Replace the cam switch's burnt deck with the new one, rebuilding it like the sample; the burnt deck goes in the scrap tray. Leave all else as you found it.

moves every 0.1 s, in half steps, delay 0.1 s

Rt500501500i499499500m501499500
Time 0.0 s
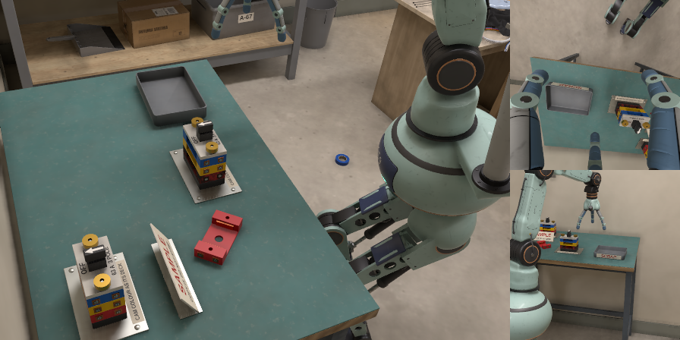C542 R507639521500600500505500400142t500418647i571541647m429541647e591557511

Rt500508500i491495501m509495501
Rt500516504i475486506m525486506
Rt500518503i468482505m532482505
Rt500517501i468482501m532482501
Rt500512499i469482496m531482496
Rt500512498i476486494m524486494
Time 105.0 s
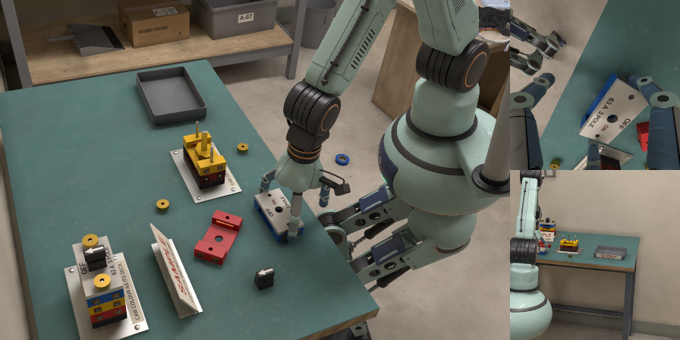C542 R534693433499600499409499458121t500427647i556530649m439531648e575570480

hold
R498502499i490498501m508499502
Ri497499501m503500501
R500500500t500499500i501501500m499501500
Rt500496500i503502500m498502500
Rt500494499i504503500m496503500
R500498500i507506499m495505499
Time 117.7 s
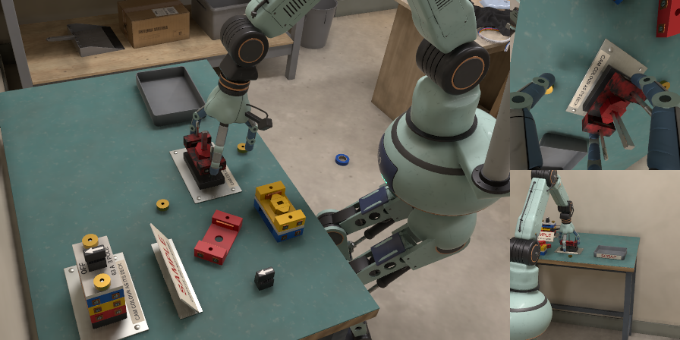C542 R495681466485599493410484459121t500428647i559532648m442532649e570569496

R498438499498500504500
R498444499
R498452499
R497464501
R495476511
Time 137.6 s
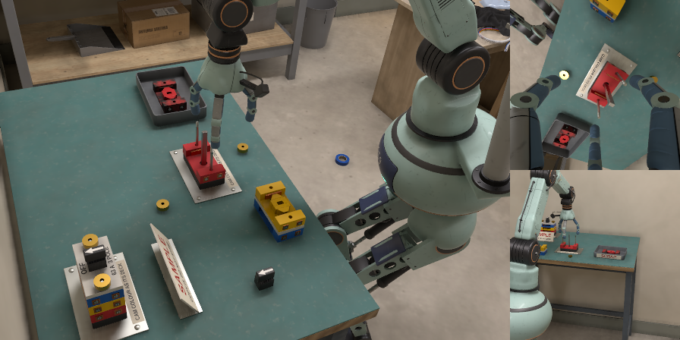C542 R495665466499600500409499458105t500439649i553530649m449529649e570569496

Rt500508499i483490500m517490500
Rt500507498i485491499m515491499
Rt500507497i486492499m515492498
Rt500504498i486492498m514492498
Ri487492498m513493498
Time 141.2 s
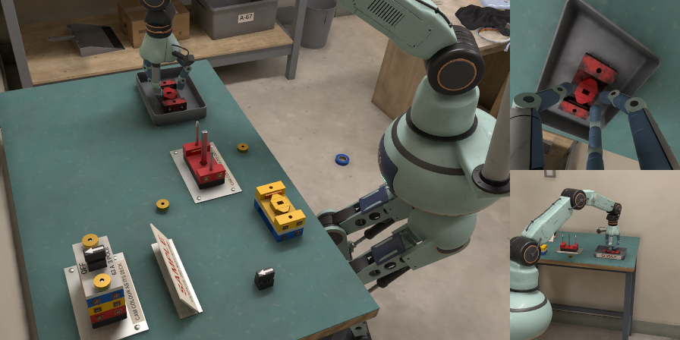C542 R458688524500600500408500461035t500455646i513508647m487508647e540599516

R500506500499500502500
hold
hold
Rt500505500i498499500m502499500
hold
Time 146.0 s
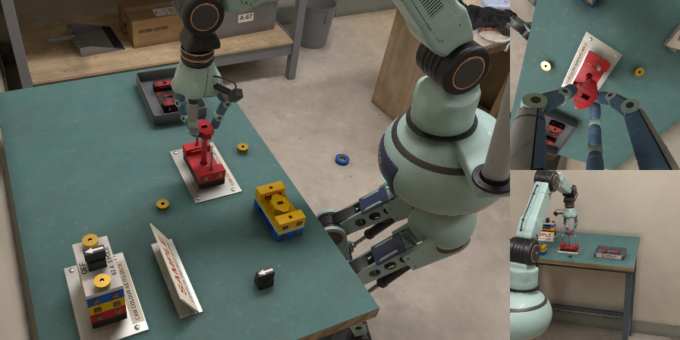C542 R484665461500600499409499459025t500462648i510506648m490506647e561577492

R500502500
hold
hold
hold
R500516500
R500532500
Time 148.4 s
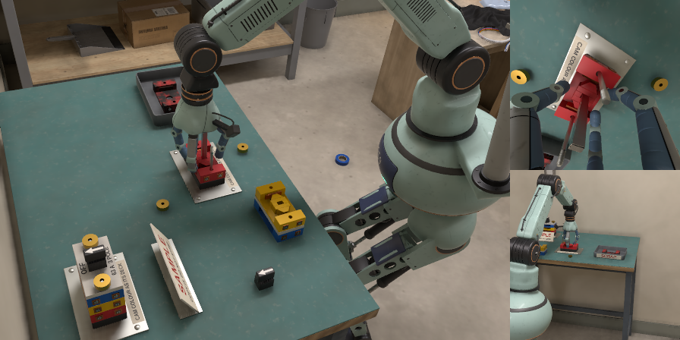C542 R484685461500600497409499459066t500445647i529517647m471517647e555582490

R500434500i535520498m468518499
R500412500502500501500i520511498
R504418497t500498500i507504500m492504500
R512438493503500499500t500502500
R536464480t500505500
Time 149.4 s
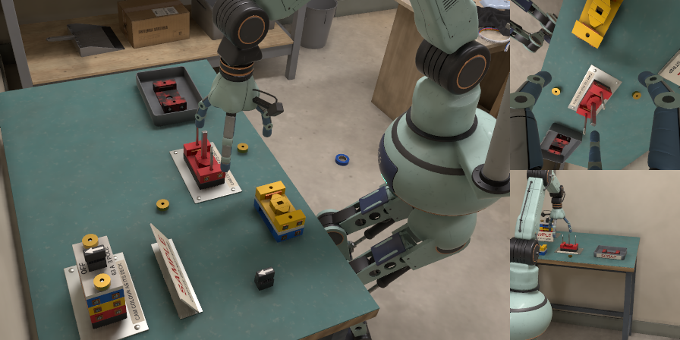C542 R503664451499600500409499459139t500423646i567539647m433538647e572569491

R595498450
R592500451
R589504454501498498500
R580514459
R556538471
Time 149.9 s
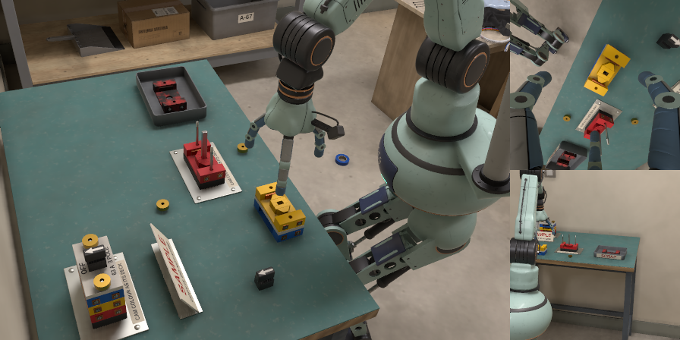C542 R528665438499600500409499458139t500423646i567539647m433538647e584562491

R532562484
R512562493
R504546497
R500522500
hold
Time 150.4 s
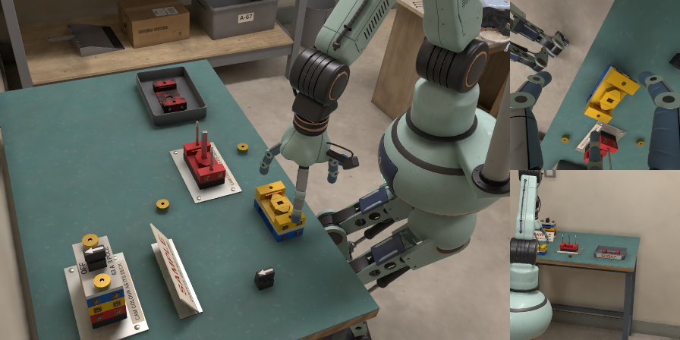C542 R534677434500600500409500458139t500423646i567539647m433538647e582564486

R499502502
hold
R500500500
hold
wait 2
R500514500
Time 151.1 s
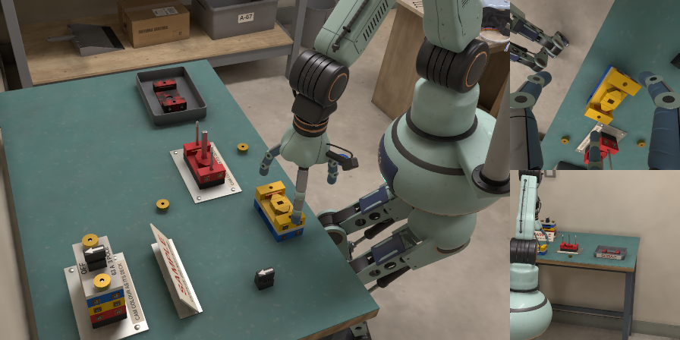C542 R534678434500600500409500458139t500423646i567539647m433538647e582564486

R500528500
R502536501501502498500
R502532501
R500518500
R499506502
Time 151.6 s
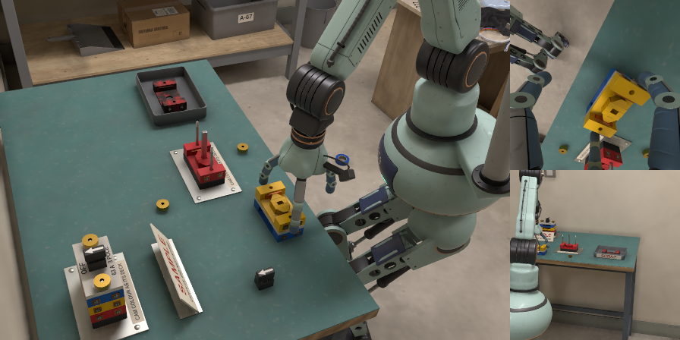C542 R535685435500600500409501459139t500423646i567539647m433538647e579567483

hold
R500500500
Rt500505500i494496500m505497500
Ri487492502m513493502
Rt500503500i487492502m513493502
Ri486492501m512494501
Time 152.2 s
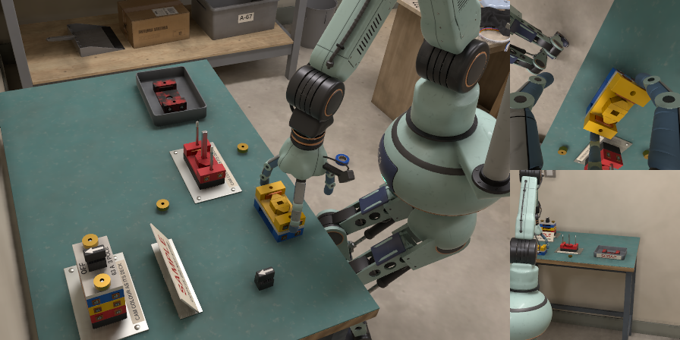C542 R534685435500600500409500459127t500427646i561535647m438535647e579567483

Ri481491501m515493501
Ri481493501m517494501
Ri482496501
Ri483498501m517497501
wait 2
R500490500498500504500
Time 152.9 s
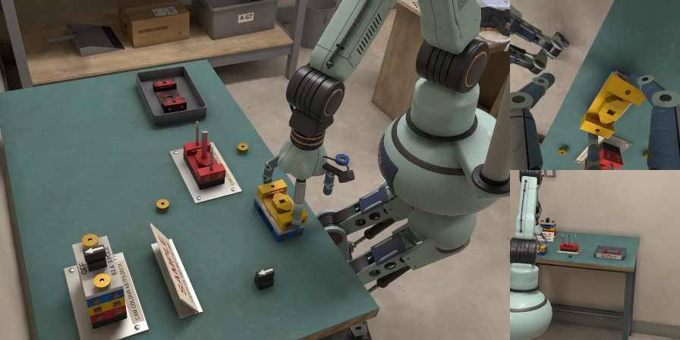C542 R534685435500600500409500459120t500427647i557529648m441530648e579567483

R502480501497500507500
R502470501497500507500
R502460501
R500444500499500502500
R497432501
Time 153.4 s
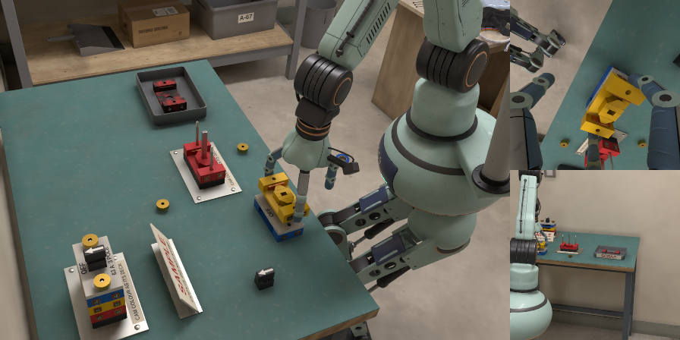C542 R535679435496600498409496459120t500427647i557529648m441530648e583564487

R488432507
R476440517
R458460531
R442478543
R427490556
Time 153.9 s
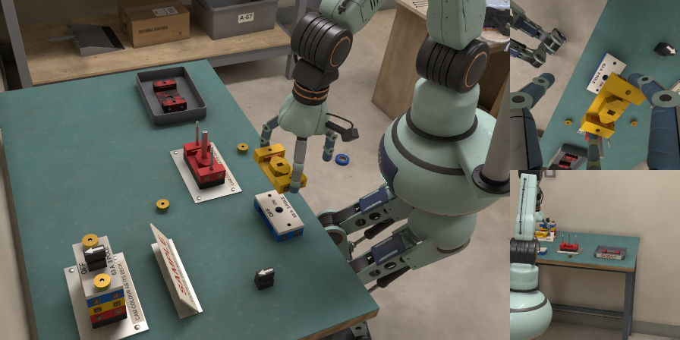C542 R530663439496600498409495459120t500427647i557529648m441530648e587560493

R416498564
R412500567
R412500567
R419500563
R427500554501500503500
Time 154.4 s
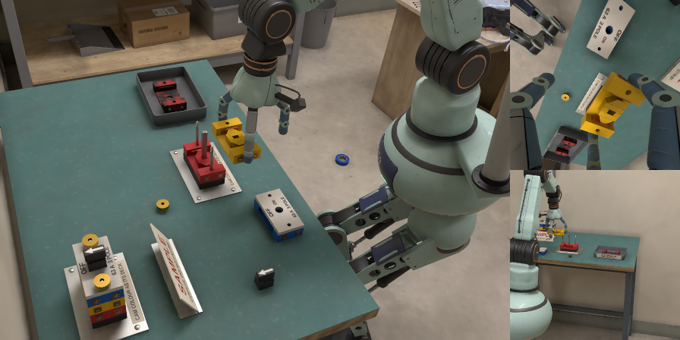C542 R508662455496600498409496459120t500427647i557529648m441530648e579564495

R444500542
R461502530
R479506516
R492510507499500502500
hold
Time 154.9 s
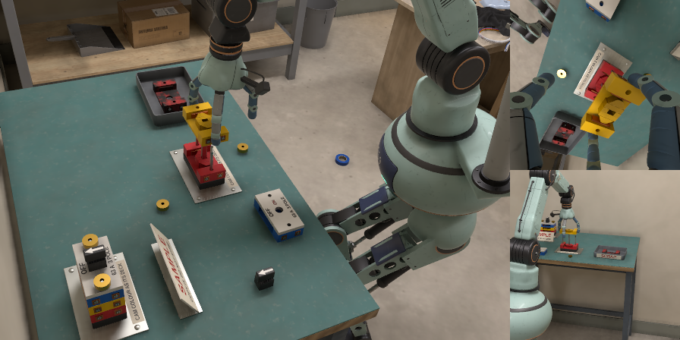C542 R494663466496600498409495459120t500427647i557529648m441530648e572568496

hold
R501500498
hold
R500500500
hold
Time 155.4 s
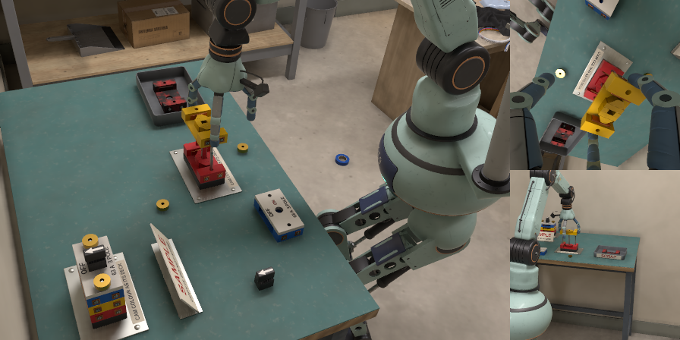C542 R494664466495600498409495459120t500427647i557529648m441530648e571568496

hold
hold
R504502497500504500500
R504504495500506500500
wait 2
R500506500
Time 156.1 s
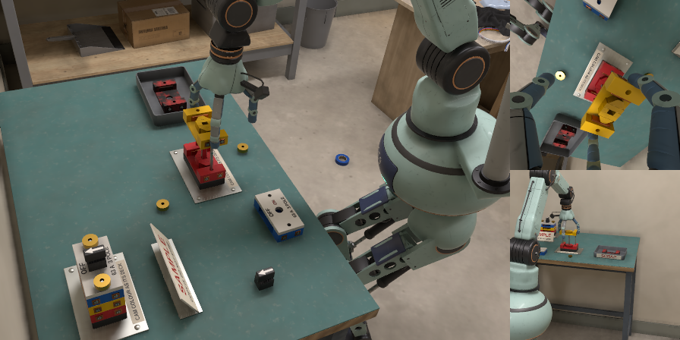C542 R495664465495600498408495461120t500427647i557529648m441530648e571568496

R500512500
R500514500
R500514500
hold
hold
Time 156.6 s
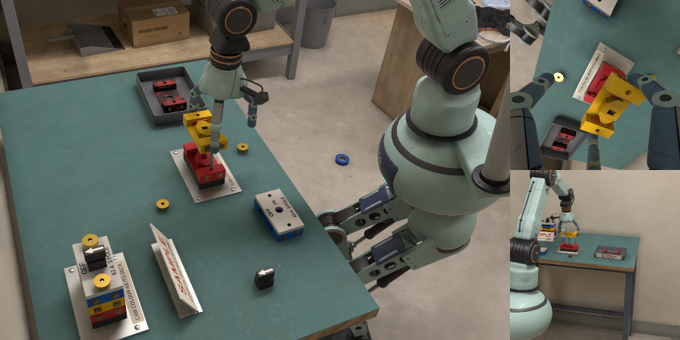C542 R495668465495600498408495461120t500427647i557529648m441530648e570568496

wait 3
R500508500
R500516500
R500522500
R500524500
R500530500
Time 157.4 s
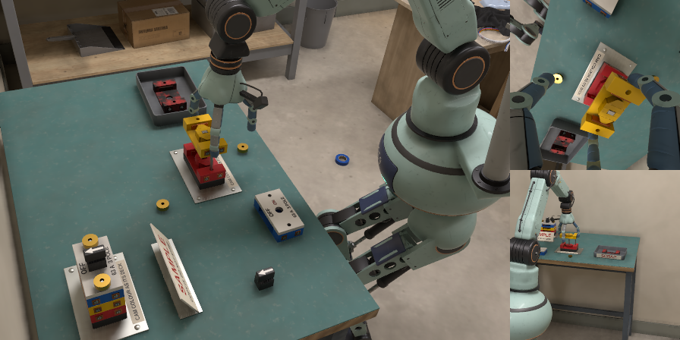C542 R495671465495600498408495461120t500427647i557529648m441530648e569569495

R500534500
R500538500499500502500
R500538500
R500530500498500504500
R502520501
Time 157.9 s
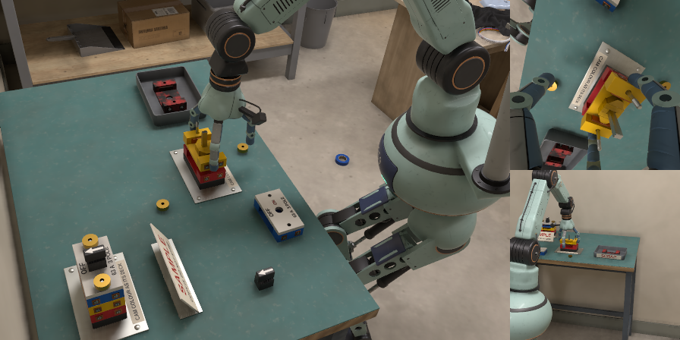C542 R494680465495600497408494461120t500427647i557529648m441530648e566572494

R502510501
R502504501499500502500
hold
hold
Ri488497501m512497501
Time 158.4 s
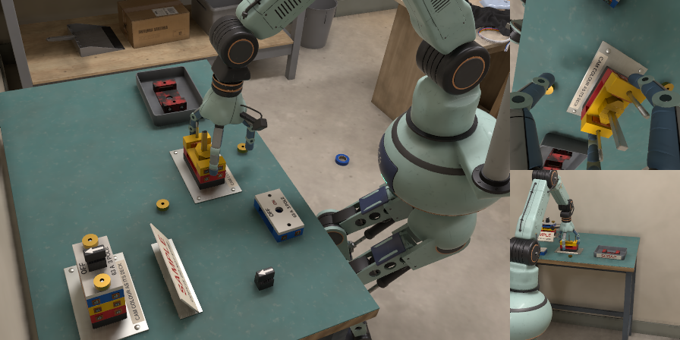C542 R494683465492600496408491461120t500427647i557529648m441530647e566572494

Ri496499501m504499501
Rt500499500i501501500m499501500
Rt500496500i503502500m497502500
Rt500494499i504503500m496503500
R499498502501500498500t500496500i508507500m494506500
R501484503503500495500i506507499m496505499
R502466505504498491500t500501500
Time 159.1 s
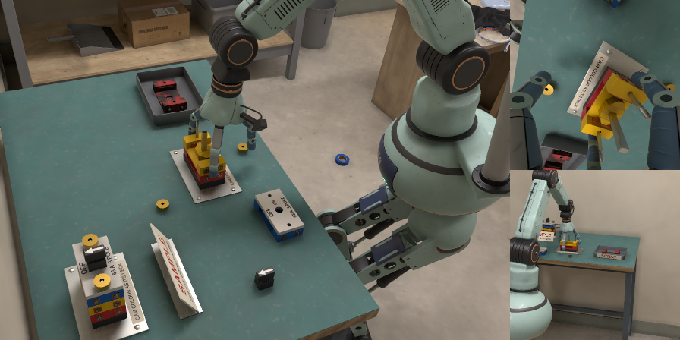C542 R495682465493600497408493461136t500421646i565535648m434535647e566572494

R502448505504496491500t500501500m500502499
R501438503503496493500t500501500i500501500m500502500
R502440501503498495500i500501500
R504450497
R519470485
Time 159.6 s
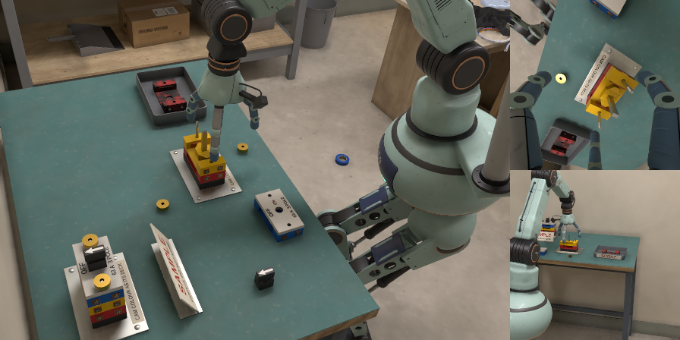C542 R495669466499600500409499459138t500423646i567538647m433538646e568570495

R540486468
R561498452
R574500438
R581500433
R583498433
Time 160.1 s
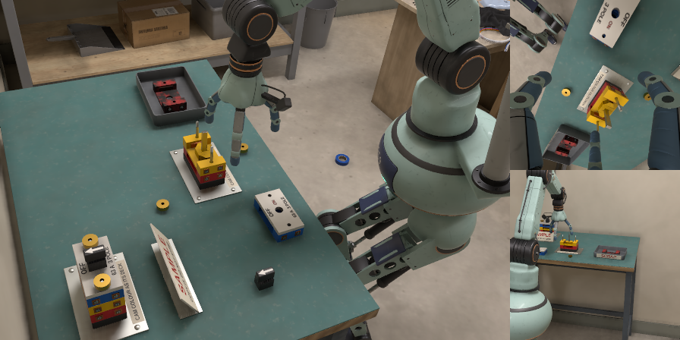C542 R510665455499600500409499459138t500423646i566538647m433539646e578564493

R583500433
R580504436
R572518442
R561538452
R537566469
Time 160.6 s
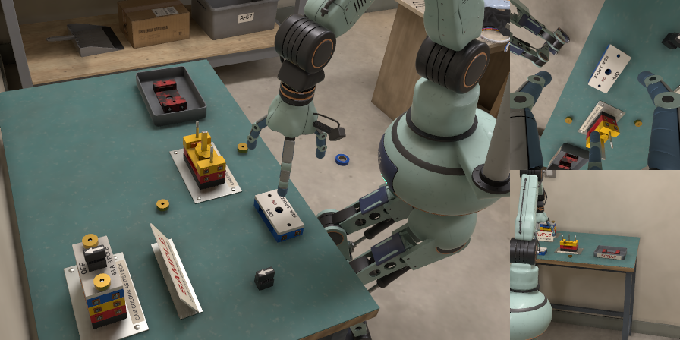C542 R530668438499600500409499459138t500423646i566538647m433539646e584562489

R518584486
R506574496
R500550500
R499524502
hold
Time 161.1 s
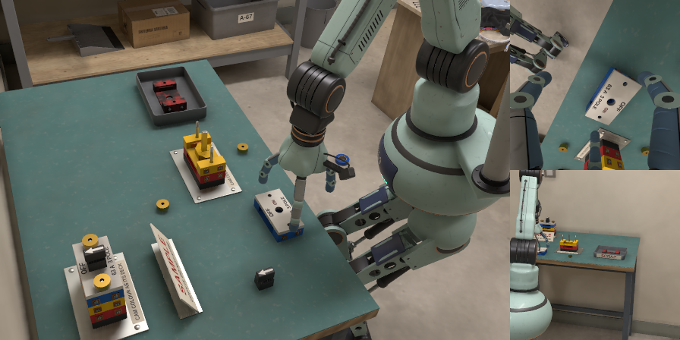C542 R534685435500600500409500459138t500423646i566538647m433539647e579567484

R500500500
hold
hold
R500514500
R500528500501498498500
R500536500
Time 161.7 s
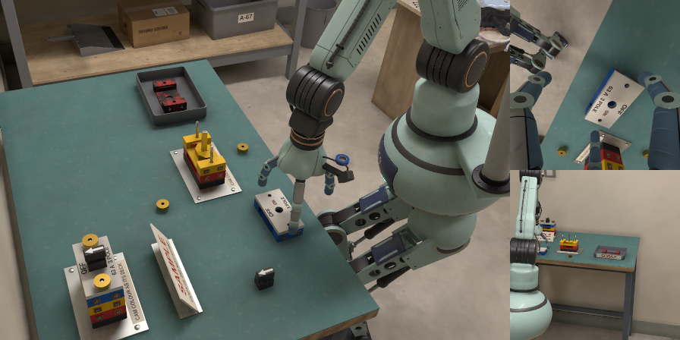C542 R534686435500600500409500459138t500423646i566538647m433539647e578567483

R501534498500498500500
R500520500
R500506500
hold
hold
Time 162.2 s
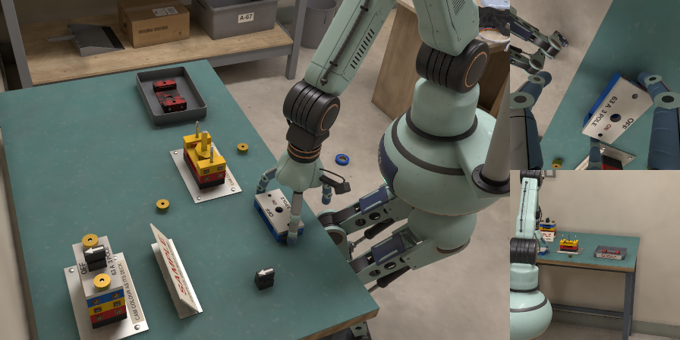C542 R534693435500600500409500458138t500423646i566538647m433539647e575570480

Rt500504500i491495501m510494501
Ri487493502m513492502
Ri488493502m513493502
Rt500501500i487493501m513493501
Ri482492501m517492501
Rm517494501
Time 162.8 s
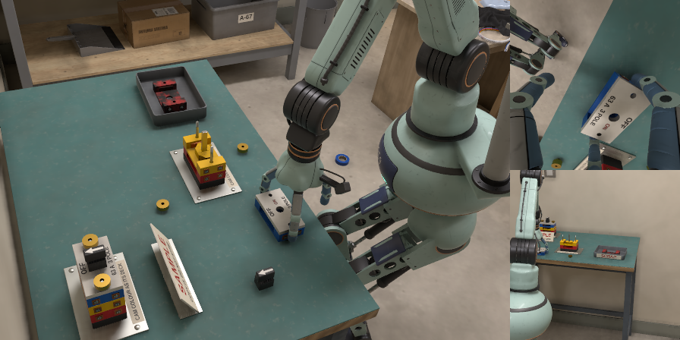C542 R534693434500600500409500458121t500427646i559531648m442531648e575570480

Ri483496501
Ri483498501m517498501
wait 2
R502492501498500504500
R502482501497500505500
R500472500497500505500
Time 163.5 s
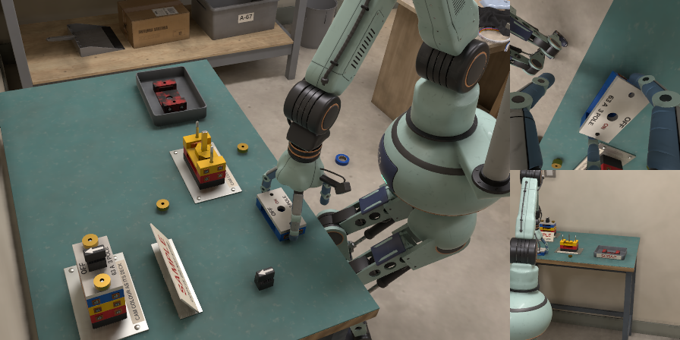C542 R534692435499600499409499458120t500427646i558530648m442529648e577568482

R500464500497500505500
R500450500
R500436500
R497422501
R491416505
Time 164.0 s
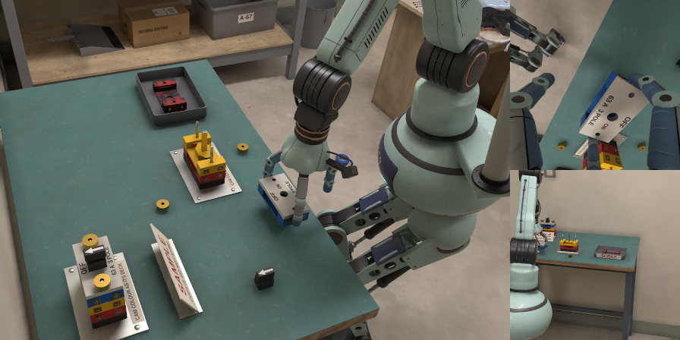C542 R534679435496600498409496458120t500427646i558530648m442529648e584563488

R480424515
R466440526
R449462537
R436480549
R426492557
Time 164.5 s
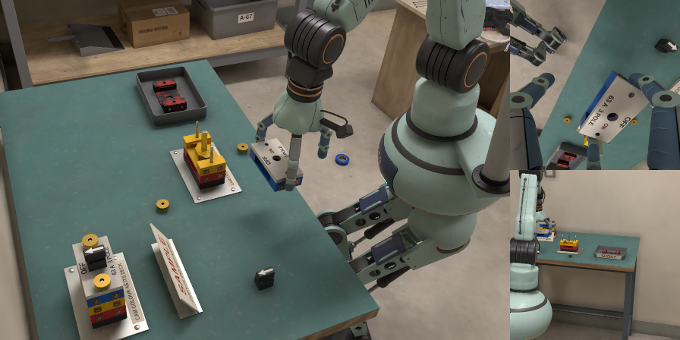C542 R527663440496600498410496458120t500427646i558530648m442529648e586561493

R419498563
R416500564501502503500
R417500562
R424498557
R436500549
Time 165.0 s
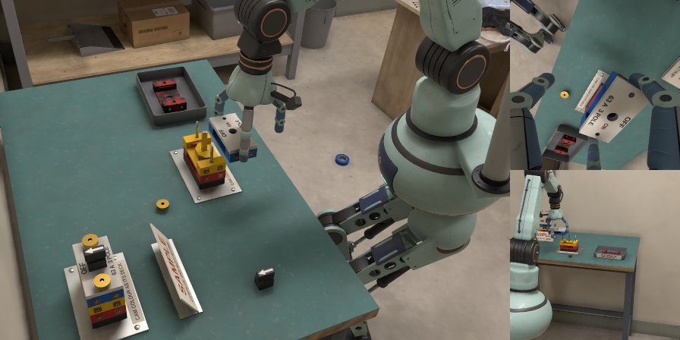C542 R506662456496600498409496458120t500427646i558530648m442529648e578564495

R453500537
R467500526
R482504514
R493510505
hold
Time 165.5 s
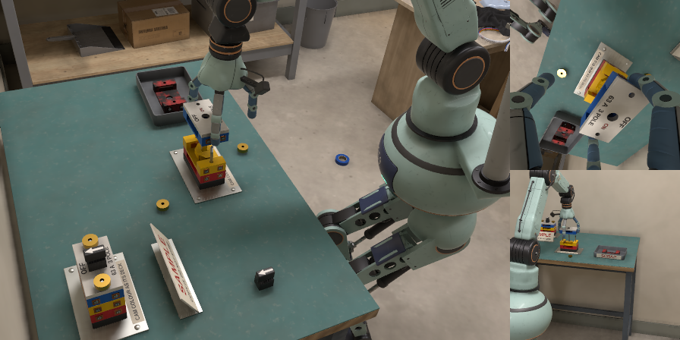C542 R494663466496600498409496458120t500427646i558530648m442529648e571568496

hold
hold
hold
hold
R501502498497502501500
R504506497
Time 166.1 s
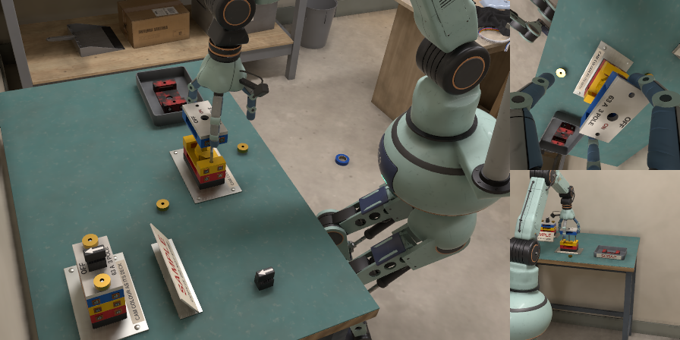C542 R494664466495600498409495459120t500427646i558530648m442529648e571568496

R503510499500502500500
R500512500
R500514500
R500514500
R500508500
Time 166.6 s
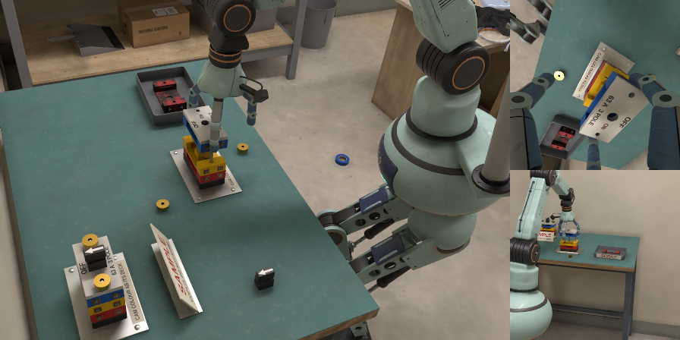C542 R494667465496600498409495460120t500427646i558530648m442529648e570568496

hold
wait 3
R500508500
R502516501
R502520501498498499500
R500522500
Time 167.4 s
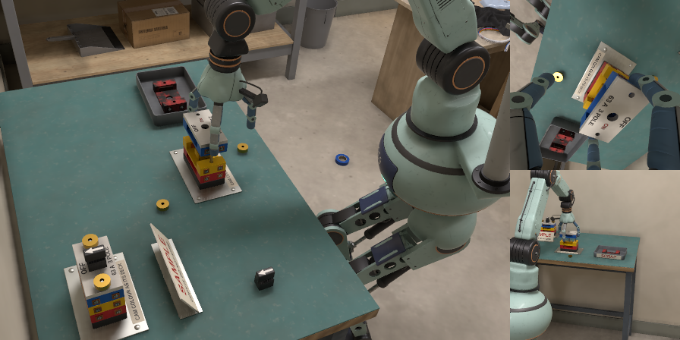C542 R494670465496600498409495460120t500427646i558530648m442529648e569569495

R499524502
R502524501
R502520501
R500516500
R500510500
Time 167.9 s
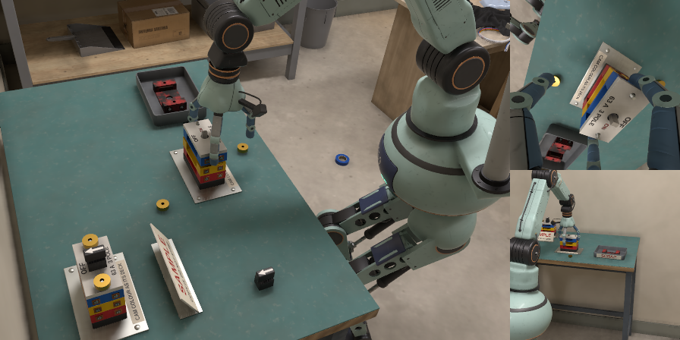C542 R494676465496600497409495459120t500427646i558530648m441529648e567571495

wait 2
Ri488497501m512497501
Ri496499501m504499501
Rt500499500i501501500m499501500
Rt500496500i503502500m497502500
Rt500495500i503502500m497502500
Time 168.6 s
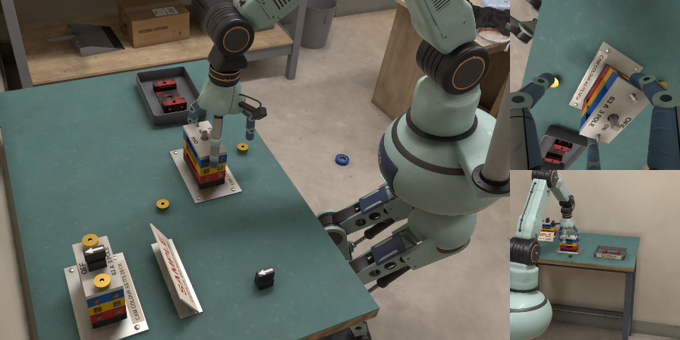C542 R494677465495600497409495459123t500426646i560531648m440530647e567571495

hold
Rt500501500i502502500m498503500
Ri502503499m499504499
Rt500503500i501504499m499504499
Ri501503499
Rm499502500
